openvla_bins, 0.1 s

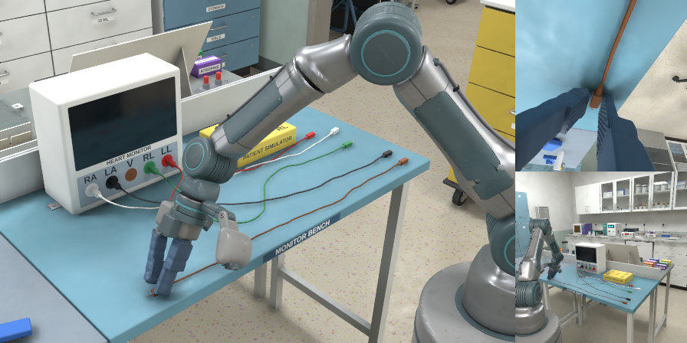R -176 211 1187, -36 93 8, 68 32 -66, 17. Base. Camera 805, 3 -86 -50

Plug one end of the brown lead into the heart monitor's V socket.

128 129 127 129 128 127 0 128 128 128
